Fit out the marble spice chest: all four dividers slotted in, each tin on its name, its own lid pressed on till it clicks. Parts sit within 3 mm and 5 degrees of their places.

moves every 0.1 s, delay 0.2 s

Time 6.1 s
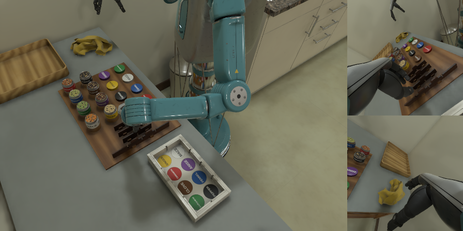C552 R427656531500600500401500488096t515488623i521606624m504606625e496652570 L465674377500600500559500419018t515470624i521437625m504436625e543637378

R499500505 L501516501
R499500510 L501532501
R499500511 L501536500
R499500510 L501531500
R499500507 L500519500
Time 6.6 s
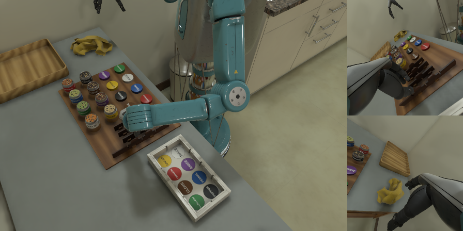C552 R426656534500600500401500488096t515488623i521606624m504606625e497651572 L466685377500600500559500419018t515470624i521437625m504436625e543640380

hold
hold
hold
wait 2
R501500499 L501500499
hold
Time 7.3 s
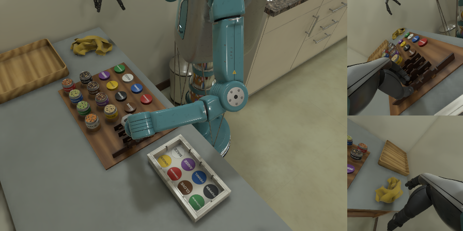C552 R426656536500600500401500488096t515488623i521606624m504606625e497651573 L466690377500600500559500419018t515470624i521437625m504436625e542641381

hold
hold
L499504502
L497508503
L498511502
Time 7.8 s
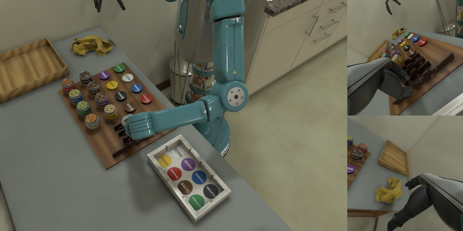C552 R426656535500600500401500488096t515488623i521606624m504606625e497651573 L466691377500600500559500419018t515470624i521437625m504436625e542641382

L499511501
L500509501
L500506500
hold
L500501500
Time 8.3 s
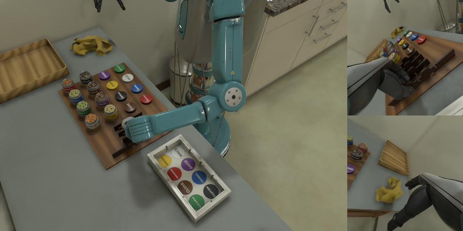C552 R426656535500600500401500488096t515488623i521606624m504606625e497651573 L465695378500600500559500419018t515470624i521437625m504436625e541642383

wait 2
Lt500496500i500505500m500505500
hold
Lt500496500i500505500m500505500
Lt500496500i500505500m500505500
Li500505500m500505500
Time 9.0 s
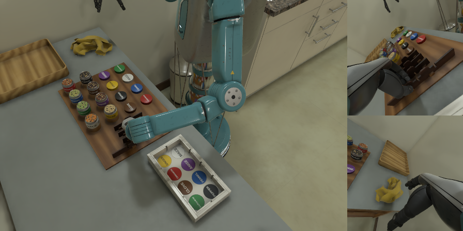C552 R426656535500600500401500488096t515488623i521606624m504606625e497651573 L465696378500600500559500419010t515466624i521441625m504441625e541642383

Lt500497500i500505500m500505500
Lt500496500i500505500m500505500
Lt500498500
Lt500497499i500503499m500501499
Lt501492497i499505497m500502498
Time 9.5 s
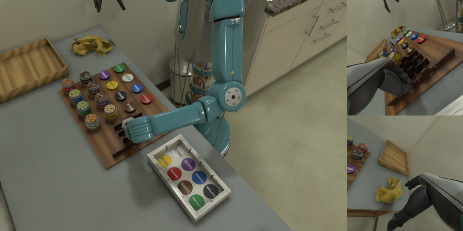C552 R426656536500600500401500488096t515488623i521606624m504606625e497651573 L465696378500600500559500419001t515464625i521447626m504447626e541642383

Lt501488496i499507497
Lm500503498
Lt501489496i500508497m500504498
hold
hold
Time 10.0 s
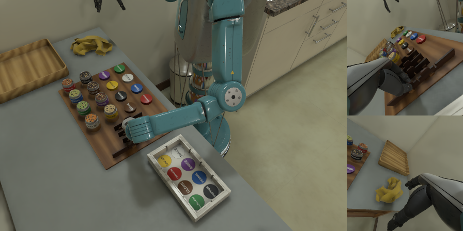C552 R426656535500600500401500488096t515488623i521606624m504606625e497651573 L465696378500600500559500419000t516462624i522448625m504447625e541642383

L504488497500496500500
L510477493500492500500
R500500500 L516478489500487500500
L519484486500484500500
L520489486500482499500
L520492486500482499500
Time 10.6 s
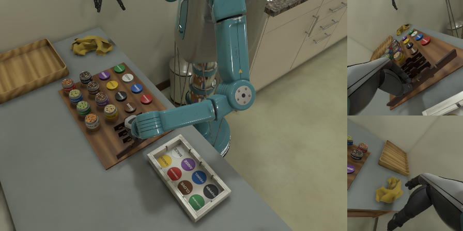C552 R426656535500600500401500488096t515488623i521606624m504606625e497651573 L472686372500600500575500434000t516462624i522448625m504447625e551640383

L521495485500482500500e522502514
L521496485500482500500
L521497485500482500500
L521498485500482500500
L521499485500482500500
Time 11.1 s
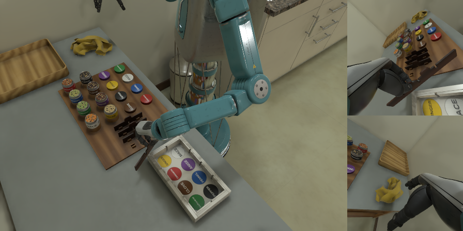C552 R426656535500600500401500488096t515488623i521606624m504606625e497651573 L483684365500600500592500460000t516462624i522448625m504447625e563641390

L521500485500482500500
L521500486500482500500
L521500486499482499500
L520500485499482499500
L520500485500482500500
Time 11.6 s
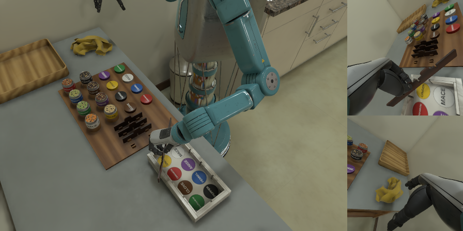C552 R426656535500600500401500488096t515488623i521606624m504606625e497651573 L495684356500600500600500497000t516462624i522448625m504447625e572641398

L521500486500482500500
L521500486500482500500
L520500485500482500500
L521500485500482500500e502505514
L521500485499482500500
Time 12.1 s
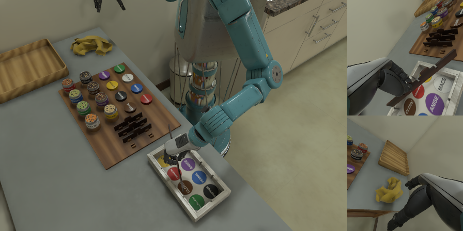C552 R426656535500600500401500488096t515488623i521606624m504606625e497651573 L505684349500600500596500528000t516462624i522448625m504447625e576642406

L520500486499482499500
L519500486500483499500
L517500488500485500500
L511500492500491500500
hold
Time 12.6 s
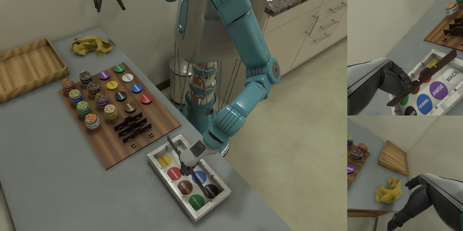C552 R426656535500600500401500488096t515488623i521606624m504606625e497651573 L517684341500600500581500558000t516462624i522448625m504447625e576644412

hold
hold
L499504500498499501500
L499507499
L499506499498499501500
L499503499499499501500
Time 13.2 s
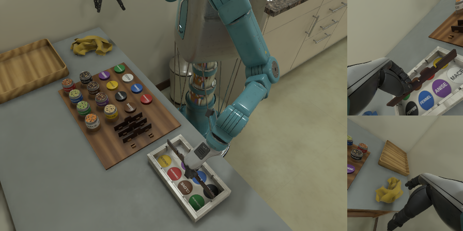C552 R426656535500600500401500488096t515488623i521606624m504606625e497651573 L517685340499600499580501560000t516462624i522448625m504447625e576645413

L500501500
hold
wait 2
L500501500
L499502500499500500500
L498503499
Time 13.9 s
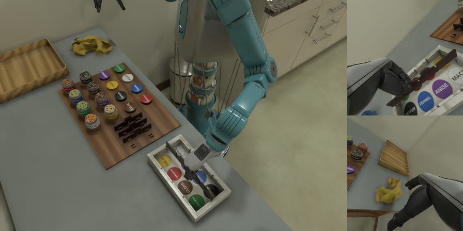C552 R426656535500600500401500488096t515488623i521606624m504606625e497651573 L517686340498600498580503560000t516462624i522448625m504447625e575646414

L497502498
L496501497501500500500
L497501498501500501500
L500502501501500501500
L502502502
